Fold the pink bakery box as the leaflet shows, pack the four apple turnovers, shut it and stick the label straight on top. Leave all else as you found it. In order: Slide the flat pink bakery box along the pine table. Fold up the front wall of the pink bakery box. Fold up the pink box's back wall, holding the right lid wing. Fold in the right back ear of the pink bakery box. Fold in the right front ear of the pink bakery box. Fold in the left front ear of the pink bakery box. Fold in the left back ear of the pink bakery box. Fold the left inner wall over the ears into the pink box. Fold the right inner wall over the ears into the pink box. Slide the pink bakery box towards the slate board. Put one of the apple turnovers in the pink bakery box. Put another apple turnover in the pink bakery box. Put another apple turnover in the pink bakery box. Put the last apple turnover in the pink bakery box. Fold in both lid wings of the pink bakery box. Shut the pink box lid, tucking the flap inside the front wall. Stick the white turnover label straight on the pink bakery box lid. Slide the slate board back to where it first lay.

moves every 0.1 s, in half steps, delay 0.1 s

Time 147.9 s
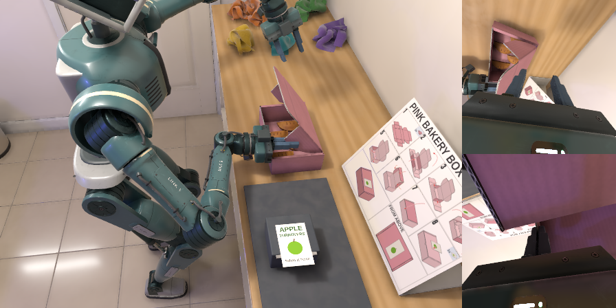C548 R546695436600505503497496600002e480685361 L545658493537592489591467527050e481630556

L495504414520516514500
L484532451509506506500e515500458
L476554472502502500500
L472560487
L470554495
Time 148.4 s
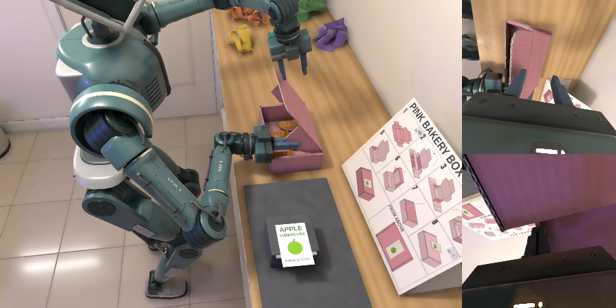C548 R546695436600505504497496600002e480685361 L542662473524597503597476508050e492626535

L480560499499500504500
L494570499501500508500
L514570502499498516500
L524564504498498524500
L522542504497500518500
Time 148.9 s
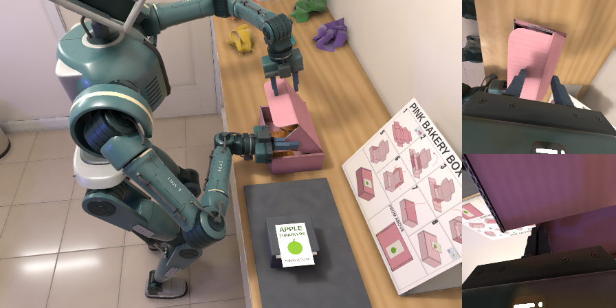C548 R546695436600504503497496600002e480685361 L538676472518598502598482508051e492634536

hold
hold
L504506501
L504506501500498500481
hold
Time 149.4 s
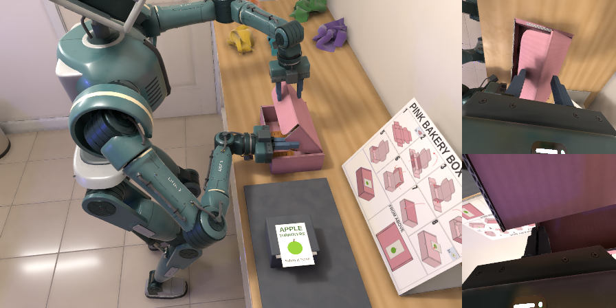C548 R546695436600505503497496600002e480685361 L541680472509600501599491508051e493637533

hold
L504504501498500498500
R498500502
L500504500498500500497
hold
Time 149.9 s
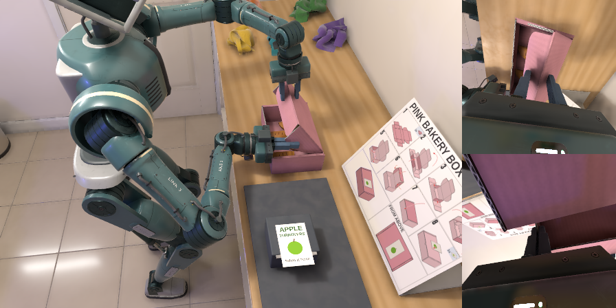C548 R546695436600505503497497600002e480685361 L541681472509600501599491509033e493637533

hold
R498500502502498500518 L500504500500500500500
hold
hold
hold
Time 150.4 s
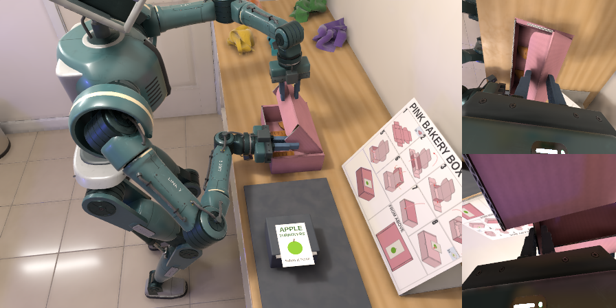C548 R546695436600505503497496600016e480685361 L541681472510600501599490509032e493637534

hold
hold
R482500499
R447498499
R439496477499488504500
R463494441498468512500e460432388
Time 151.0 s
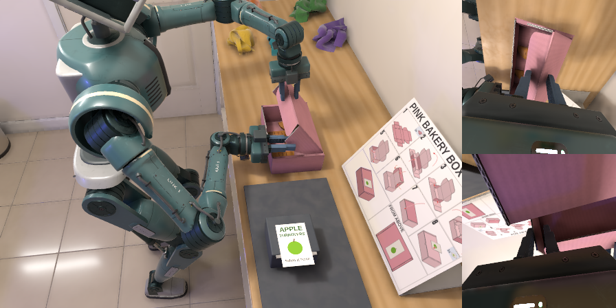C548 R541695436600505504496496600020e478687361 L541681472510600501599490509032e493637534

R489494425496462513500e454400368 L496510499501498492500
R501494445498472510500 L484522499502498476500
R504498474499484506500 L472538499504500462500
R504500490 L465550500504500454500
R503500496 L468558499505500446500e484524534
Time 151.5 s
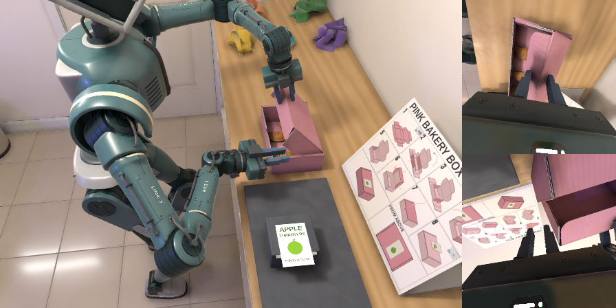C548 R537694424595514527474496596020e469671338 L538684472525597503596475509031e492638538

R502500500500500500500e500498500 L472564499506500444500e492528521
L476558498504500454500
L482544499502500476500
L490522500498500500500
L494512501497500520500
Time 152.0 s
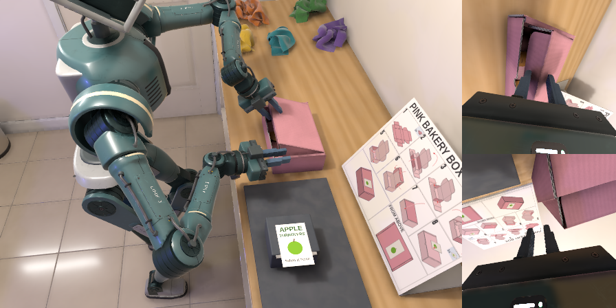C548 R537694424595514527473496596020e469670338 L531697471561579506578438507032e489645543

L498504500498500524500
hold
hold
L502502500500500502500
hold
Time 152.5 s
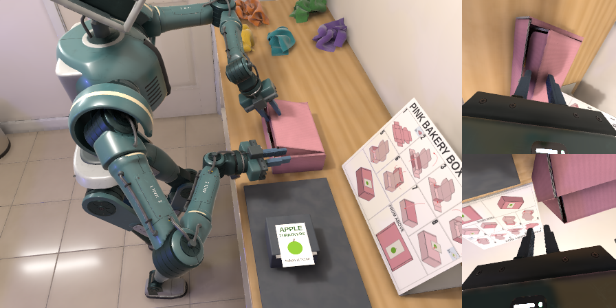C548 R537694424595514527473496596020e469670338 L530699471552585505585448507032e489645543

hold
R532514479492510509510 L490506500497500520525
R564530456484522522500 L482514501496502538500
R586544438478530533500 L482526501497502542500
R587552428476534545500 L486534500498500538500
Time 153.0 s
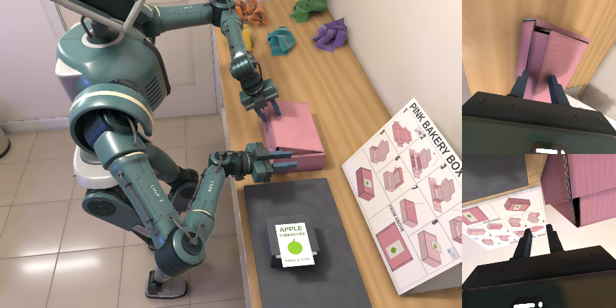C548 R543696419596521519480500598030e471669339 L528700471540591503591460508045e489645543

R580558422478534555500e547472522 L492538501498500526500
R563562426481530566500e551466525 L496536501498500514500
R539560440487522573500e544468526 L498524502499500506500
R511554459497516577500e538474527
R485544483509506577500e530480523 L500500500
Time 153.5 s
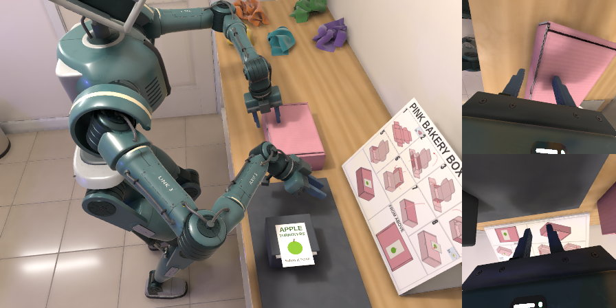C548 R561711401574567488503514599030e482663345 L526707471522598501597478508057e489649542

R465534504519498576500e525486521 L500484500
R449518528532488574500e518490515 L502456500
R435502546542482572500 L503434509500500502500
R426476562554474564500 L509440552495498505500e483468542
R423456572565470556500 L515458600492498511500e458476582
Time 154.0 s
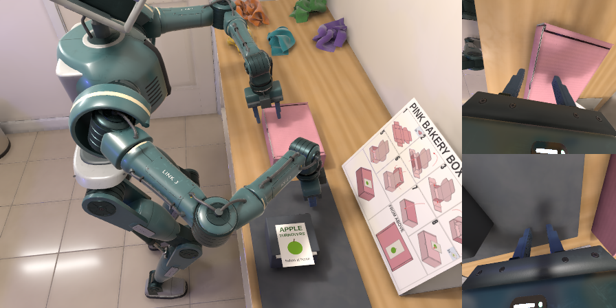C548 R552718403517598508495493600030e488659349 L526700472521598501598479508057e489645543

R425432572575466545500 L514466630488498512500e438482601
R432416565579466536500 L508464633488500510500
R441406551577468525500 L500462632487500506500
R451410538570474518500 L492462627487500504500
R466428523555482509500 L489470600491500503500
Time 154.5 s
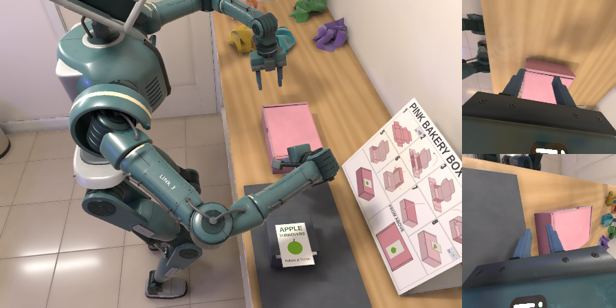C548 R535700420472572563481431570030e485663348 L529689503512599492599488510057e474641565

R480450511538488504500 L491480561496502501500
R491476503520494501500 L498490526498502500500
R496492501
hold
L500502500
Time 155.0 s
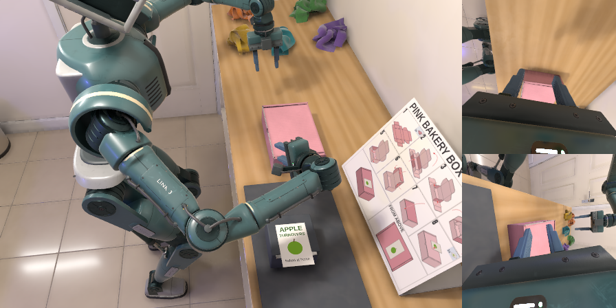C548 R530688423463550578478413545030e483666348 L527684518512598487599490510057e464640574

hold
hold
R500502500
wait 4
B500497500
B500493500
B500489500
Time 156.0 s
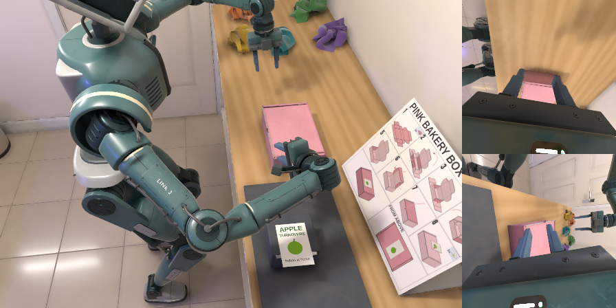C548 R530688423463550578478413545030e483666347 L527685517512598487599490510057e464640574

B501485500
B501481500
B501478500
B500475499
B500472499
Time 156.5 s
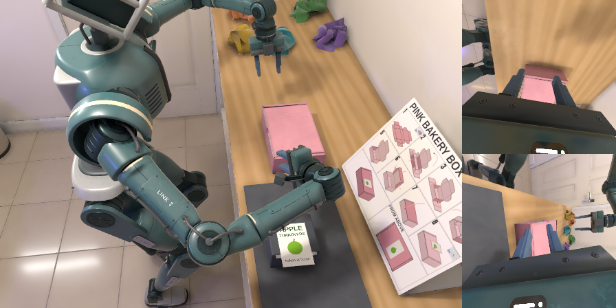C548 R531688415463550578478413545030e484666339 L528685509512598487599490510057e465640565

B501470500
B501468500
L500500500 B501465500
B501463500
B501461500
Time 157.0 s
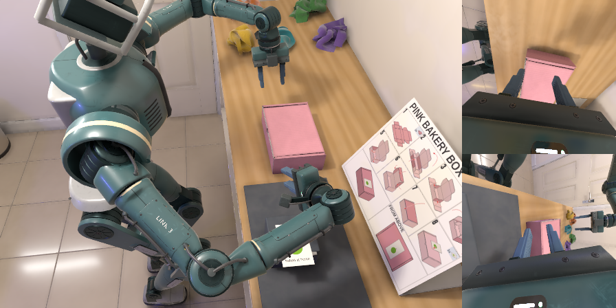C548 R533688399463550578478413545030e486666323 L530685493512598487599490510057e467640549

B501461499
B501460499
B502460499
B502460500
B501460500
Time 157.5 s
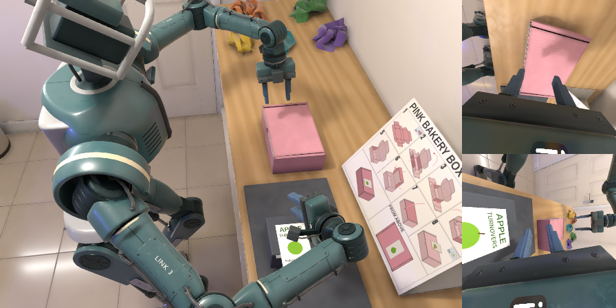C548 R535688378463550578479413545030e488666303 L533685472512598487599490510057e470640529

B501461500
B501461499
B501463500
B501465500
R500500502 B501467500
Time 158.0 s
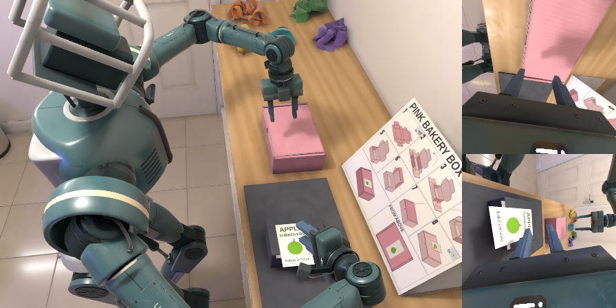C548 R538688357463550579479413545030e491666282 L535685452511598487599490509057e473640508

B501470499
B501473499
B500476500
B500479500
B500482500
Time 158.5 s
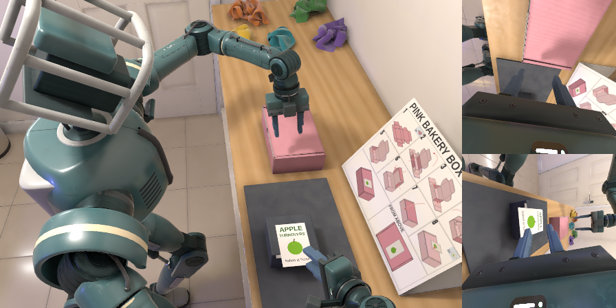C548 R540689342463550579479413545030e492666267 L537685436511598487599490509057e475640493

B501486500
B501490500
B500493500
hold
hold
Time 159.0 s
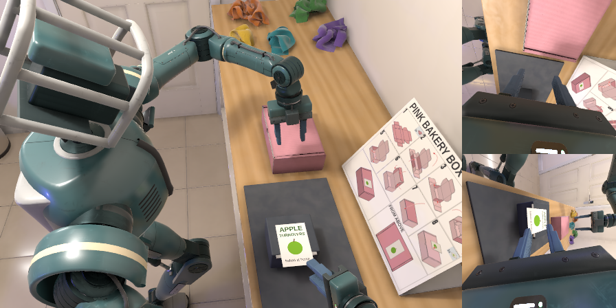C548 R540689335463550579479413545030e493666260 L538685430511598487599490509057e475640486

hold
hold
hold
R501536506528508515494
R502570514552514527500
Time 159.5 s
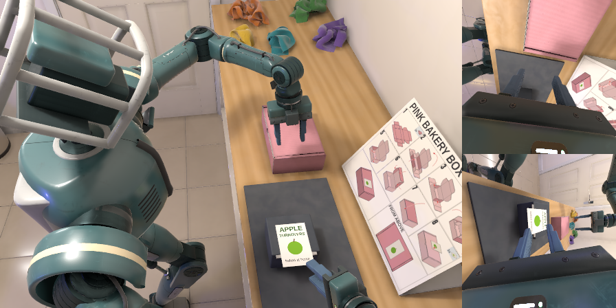C548 R540688335463550579479413545030e493666260 L538685429512598487599490509057e475640486

R499580518556516528500
R496556522543514520500
R489528527523508510500
R486510532508502503500
R481500539
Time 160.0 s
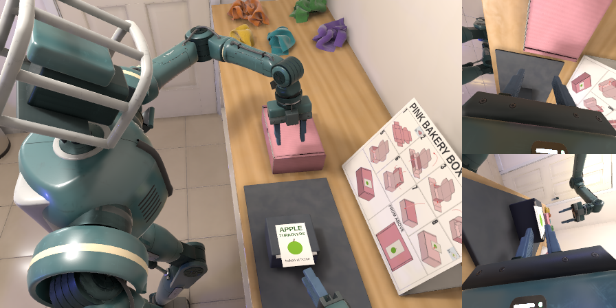C548 R539703340467510594499401511024e488683267 L538685429512598487599490509057e475640486

R479500541
R483498528
hold
R500500500
hold
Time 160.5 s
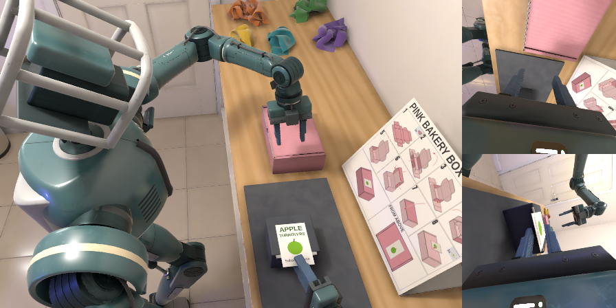C548 R536703348466510594499401510024e486685267 L538685429511598487599490509057e475640486

hold
hold
R500500500500500500476 L500500500500500500460
L500500500500500500460
L500500500500500500460
L500500500500500500460
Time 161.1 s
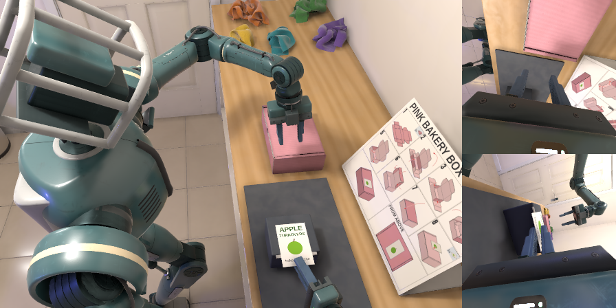C548 R536703348467510594499401510005e486685267 L538685429511598487599490509039e475640486

L500500500500500500466
hold
hold
hold
hold
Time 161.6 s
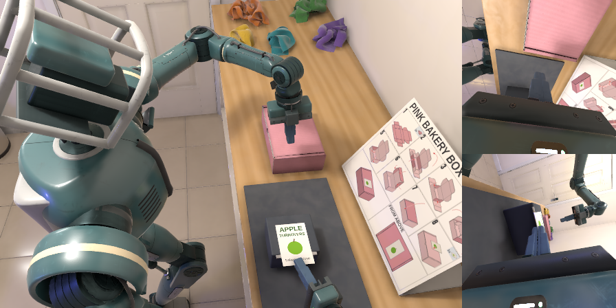C548 R536703348467510594499401510000e486685267 L538685429511598487599490509000e475640486

hold
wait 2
R500494500496500499500
R500486502490500500500
R499474504482500499500e510470479
R501462508474500498500
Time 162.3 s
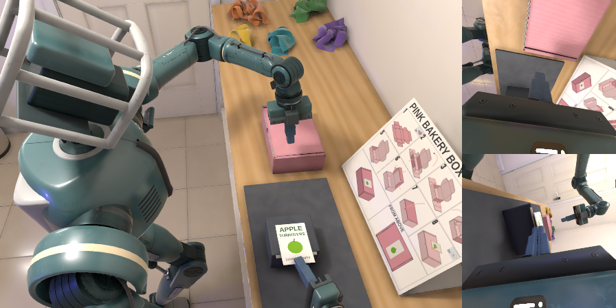C548 R536701348467514593499401515000e486683266 L538685429511598487599490509000e475640486

R500450510472500497500
R500444512474500498500
R498444512478500498500
R498446512482500499500
R512458524488508500500
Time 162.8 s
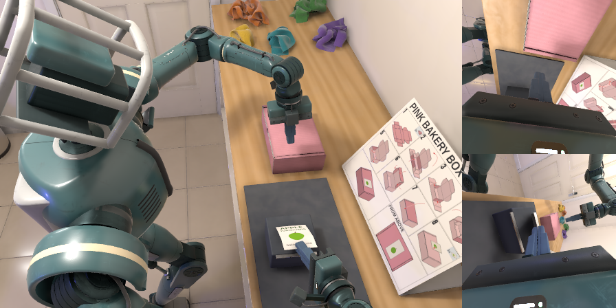C548 R535688351467535588497407536000e491673262 L538685429511598487599490509000e475640486

R533476544496522499500
R559490569504540499500
R582496589510558500500e514512525
R590500601511568498500 L515496494
R584502600509570495500 L539490484
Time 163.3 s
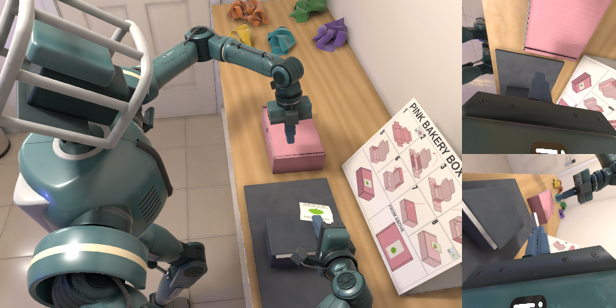C548 R549683367497535594509407535000e495672265 L538685429511598487599490509000e475640486

R565500582507564495500 L555484477
R539498559507548495500 L552486479
R520496540507532495500 L546486481
R510500534505526497500 L543488483
R508500534505524497500 L546488481
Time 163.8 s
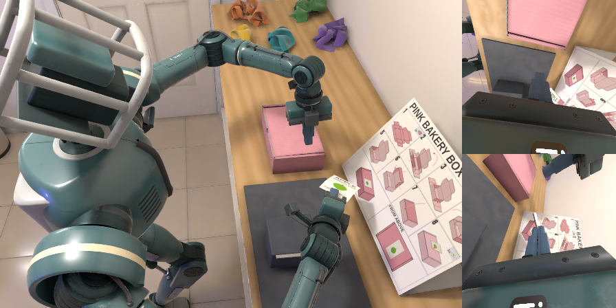C548 R561683384538529588518405524000e501669272 L550681424511598487599490509000e485639478

R511500532505526497500 L546488481
R510500536505530497500e472588566 L557484477
R507500542505538495500e460602593 L572480472
R504502547505546495500e447606617 L587476466
R498504548503550494500 L578480469
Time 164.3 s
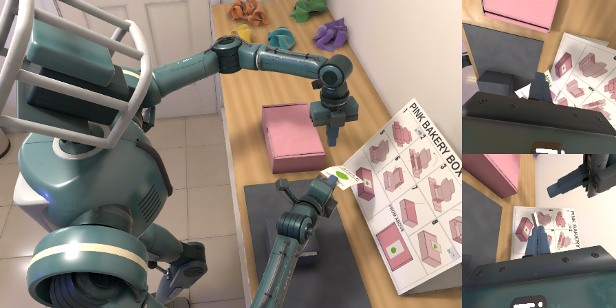C548 R563683394561524575520403515000e496686286 L566677418511599487599490509000e495637466

R487502553503554492500 L546488481
R478504555503556492500 L515494494
R475504551501552492500e417534642 L504498503500498498500
R482502533501536494500 L502500500
R491500515
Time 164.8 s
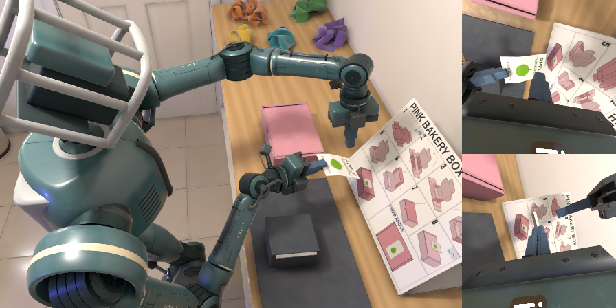C548 R558685408589518542519402503000e476705323 L574674415511598487599490510000e501634454

hold
hold
hold
hold
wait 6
Re507498495
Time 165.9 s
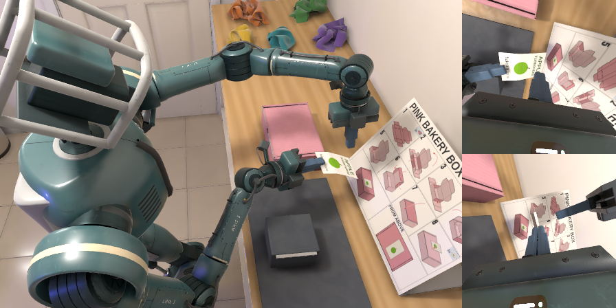C548 R558685409590517539518402502000e474705328 L574674415512598487599490510000e501634454

Re518494487
R500502500
hold
hold
hold
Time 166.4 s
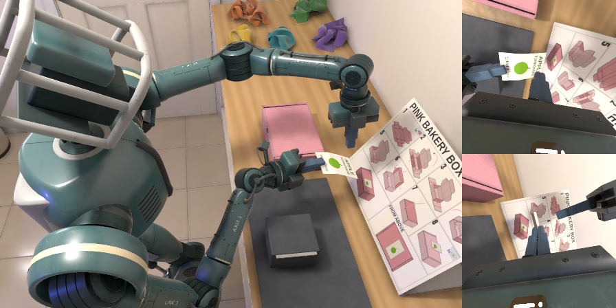C548 R558685409590517539518402502000e476704326 L575674415512598487599490510000e501634454

B500501500
B499505500
B498509500
B496514500
B495518500
B495522500
